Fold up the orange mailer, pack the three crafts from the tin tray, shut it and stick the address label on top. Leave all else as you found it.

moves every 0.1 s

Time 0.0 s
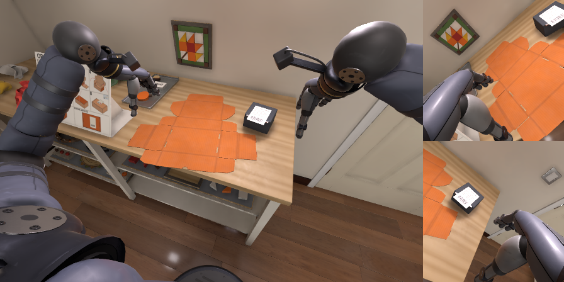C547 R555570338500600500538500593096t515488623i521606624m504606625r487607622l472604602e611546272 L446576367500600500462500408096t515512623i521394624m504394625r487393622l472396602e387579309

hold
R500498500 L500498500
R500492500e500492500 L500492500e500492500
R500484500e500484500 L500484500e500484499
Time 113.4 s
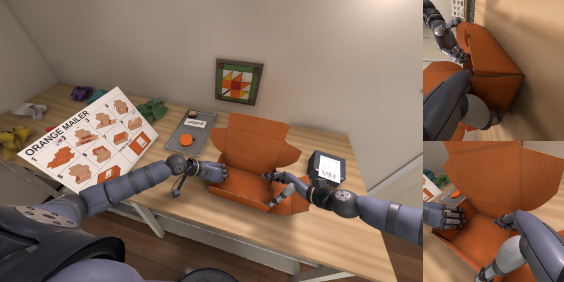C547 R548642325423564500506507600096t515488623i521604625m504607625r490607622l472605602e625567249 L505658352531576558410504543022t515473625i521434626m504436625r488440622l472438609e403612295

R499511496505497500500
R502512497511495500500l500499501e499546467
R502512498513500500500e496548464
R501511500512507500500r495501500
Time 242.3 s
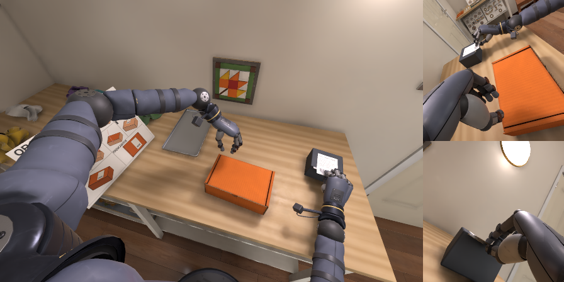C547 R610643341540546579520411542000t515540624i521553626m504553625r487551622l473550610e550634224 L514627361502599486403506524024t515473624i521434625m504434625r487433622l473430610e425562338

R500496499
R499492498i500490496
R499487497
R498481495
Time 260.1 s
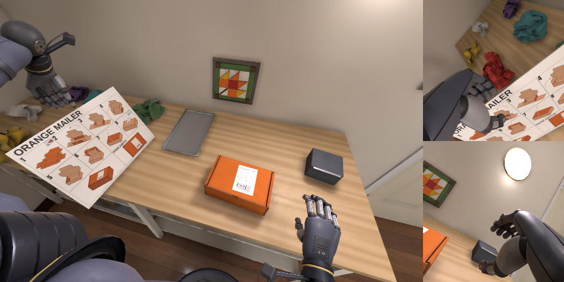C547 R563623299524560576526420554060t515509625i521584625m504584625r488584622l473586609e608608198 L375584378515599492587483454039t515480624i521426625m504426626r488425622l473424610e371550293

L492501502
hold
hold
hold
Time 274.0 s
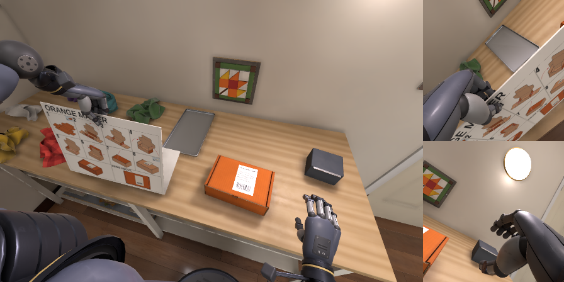C547 R563623299524560576526420554060t515509625i521584625m504584625r488584622l473586609e608608198 L409589358492598484456482412000t516460623i520447625m502451624r488453622l473446608e366556277

L500515499
L500515499t500465480i499523488m503511494r500501499
L500513500
L502510505
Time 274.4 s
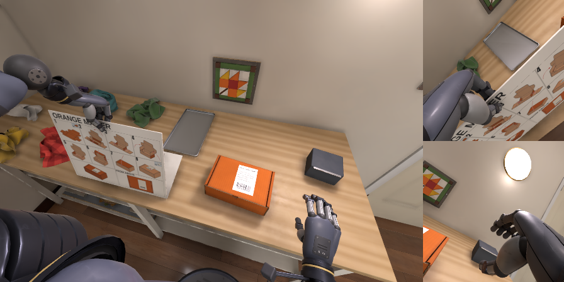C547 R563623299524560576526420554060t515509625i521584625m504584625r488584622l473586609e608608198 L409595359492598484456482412000t516460623i520447625m506450625r487452622l473446608e366556276

L504507511501499500500m499512493r501504498
L505505515501498500500
L506505518500497500500
L505505516
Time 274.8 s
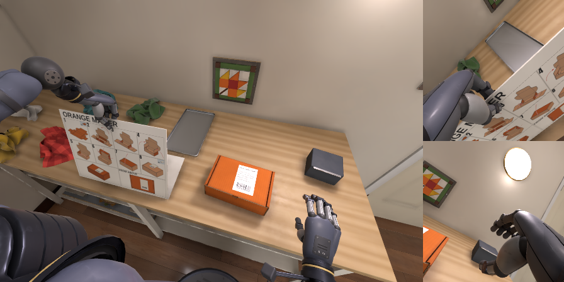C547 R563623299525560576526420554060t515509625i521584625m504584625r488584622l473586609e608608198 L411598365493598484459482411000t516460623i520448625m507450625r488451622l473446608e367554281

L504505514500498500500
L504505511501498500500
L503506510501498501500
L503505509
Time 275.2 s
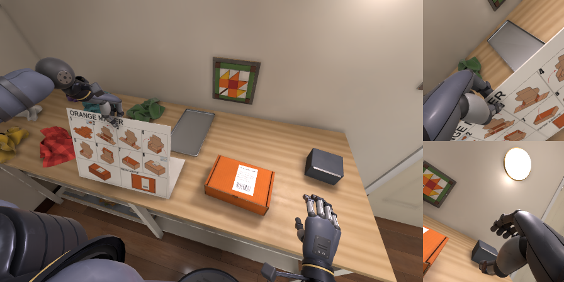C547 R563623299525560576526420554060t515509625i521584625m504584625r488584622l473586609e608608198 L412601371493598484461482410000t516460623i520448625m507449625r487451622l473446608e368553286

L502504507500498500500
L502502504
hold
Lt500466480i499522488m498514491r501507497
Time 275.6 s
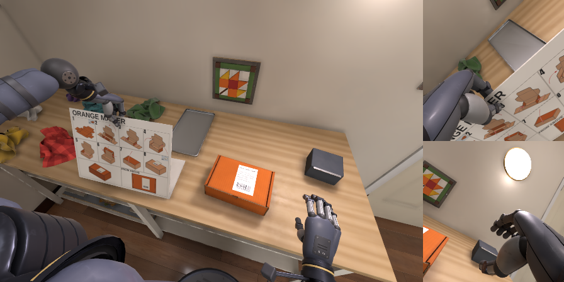C547 R563623299525560576526420554060t515509625i521584625m504584625r488584622l473586609e608608198 L413601372493598483462482409000t516460623i520448625m507449625r487450623l473446608e369553288

hold
L500500499t499473487i499517492m498511493r501505497
Lt499490497i500506498m500504498r501502499
Lt500501500i500499500m502499500r500499500l500499500
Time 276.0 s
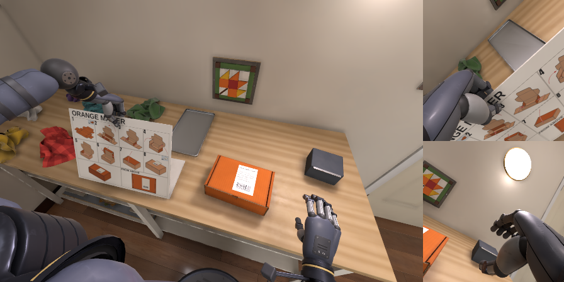C547 R563623299524560576526420554060t515509625i521584625m504584625r488584622l473586609e608608198 L413601372493598484462482409000t515461624i521447625m504449625r487450623l473446608e369553288

Lt501502500i499498500m504498500r500498500l500498500
Lt500503500i500497500m502497500r500497500l500496500
Lt500504500i500497500m501496500r500495500l500495500
Lt499512500i500487499m501486500r500483499l499491501
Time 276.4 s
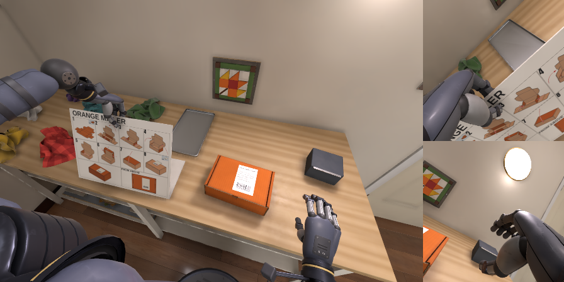C547 R563623299524560576526420554060t515509625i521584625m504584625r488584622l473586609e608608198 L413602372493598484462482409007t516465624i521442625m507444626r487445623l473441608e369553288

Lt499517501i500481499m500481499r500479499l499486501
Li500481499m499484499r501484499l499488501
Li500491501m499491500r501491500l500489500
Li500499501m498497500r500497500l501493500
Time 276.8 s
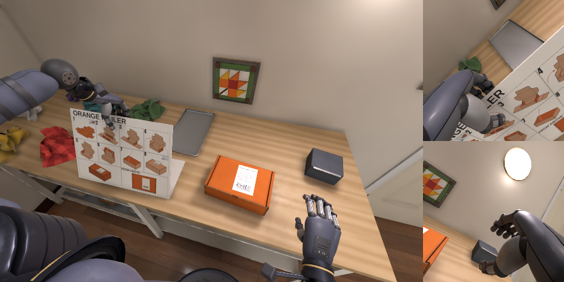C547 R563623299524560576526420554060t515509625i521584625m504584625r488584622l473586609e608608198 L413601372493598484462482409041t515480625i521423625m506426625r488426622l472426609e369553288

hold
L500499500t500503500i500499500m498497500r500497500l500496500
L500494501t500508500i500493500m499493500r500493500l500494500
L501487502t500507500l500494500
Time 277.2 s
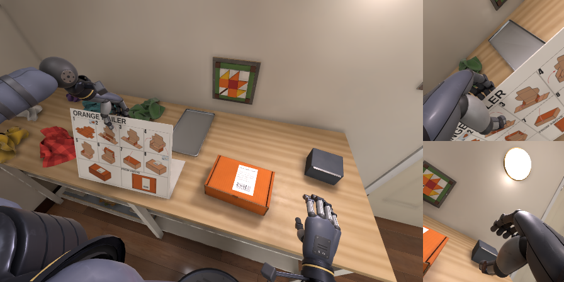C547 R563623299524560576526420554060t515509625i521584625m504584625r488584622l473586609e608608198 L413600372493598484462482409046t515483625i521422625m504422625r487422622l472420609e369553288

L501481502l500495500
L501476502t500503500i500498500m500498500r500497500l500497500
L500473499t500503500i500497500m500497500r500497500l500496500
L499472495
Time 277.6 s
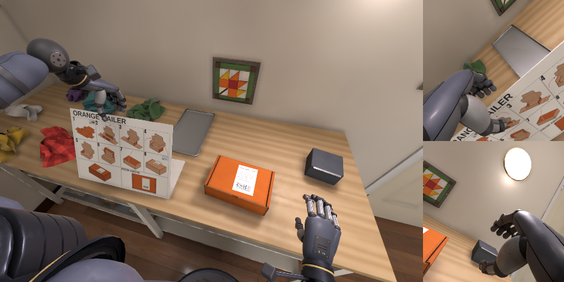C547 R563623299524560576526420554060t515509625i521584625m504584625r488584622l473586609e608608198 L413589372493598484462483409058t515490625i521416625m504417625r487416622l472413609e370552289

L497472491l500499500
L498473487t500504500i500496500m500496500r500496500l500497500
L505478478502502499500t500506500i500495500m500495500r500494500l501498500
L514483470504503498500e495509482
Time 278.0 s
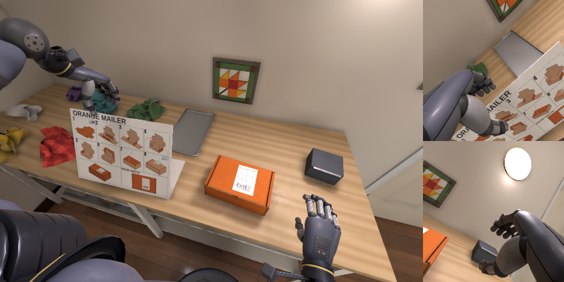C547 R563623299524560576526420554060t515509625i521584625m504584625r488584622l473586609e608608198 L414578364494599486460485409067t515494625i521412626m504412625r487411622l473410609e368552286

L522485462505504498500l500498499e494513478
L527486457506505497500
L527488459505505497500
L524491465504504497500l499497499
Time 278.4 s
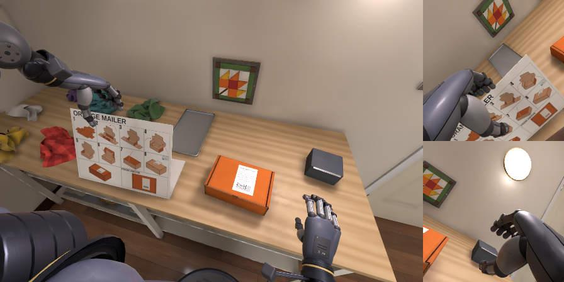C547 R563623299524560576526420554060t515509625i521584625m504584625r488584622l473586609e608608198 L425573347497600496454495411070t515496625i521411625m504411625r487410622l473412609e366558277

L514495480
L505499494
hold
L500501501500500500500
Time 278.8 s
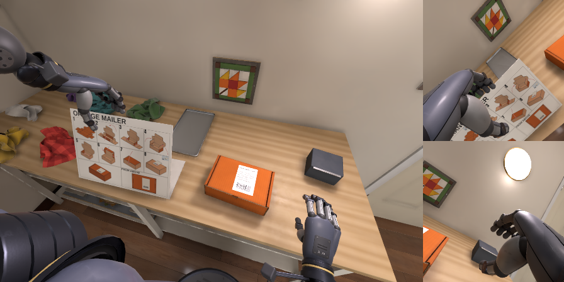C547 R563623299524560576526420554060t515509625i521584625m504584625r488584622l473586609e608608198 L428572344498600497453496412070t515496625i521411625m504411625r487410622l473410609e366559274

hold
hold
hold
hold
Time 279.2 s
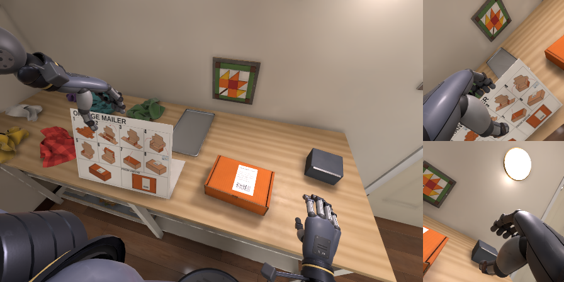C547 R563623299524560576526420554060t515509625i521584625m504584625r488584622l473586609e608608198 L428572344498600497453497412070t515496625i521411625m504411625r487410622l473410609e365559274

hold
hold
hold
hold
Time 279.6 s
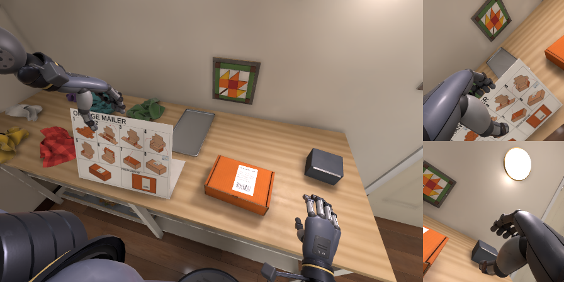C547 R563623299524560576526420554060t515509625i521584625m504584625r488584622l473586609e608608198 L427572344498600497453496412070t515496625i521411625m504411625r487410622l473410609e365559274

hold
hold
hold
hold
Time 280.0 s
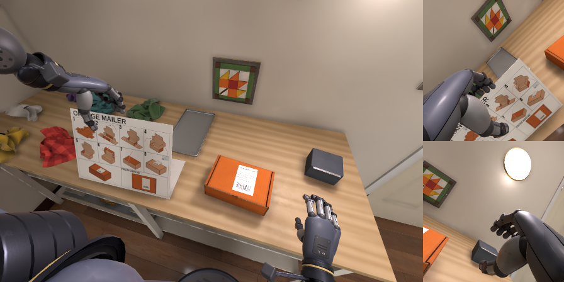C547 R563623299524560576526420554060t515509625i521584625m504584625r488584622l473586609e608608198 L427572344498600497453496412070t515496625i521411625m504411625r487410622l473410609e365559274

done
